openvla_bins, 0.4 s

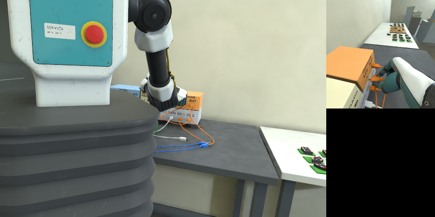R 99 -24 1223, 16 67 72, 93 13 -34, 3, tips 15 32 125, 18 56 126, 6 45 63, -10 43 56, -22 42 51. Base. Camera 395, 6 -97 -23

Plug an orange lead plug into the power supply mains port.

130 128 129 132 144 130 0 128 128 128 128 128 128 128 128 128 128 128 128 128 128 128 128 128 128
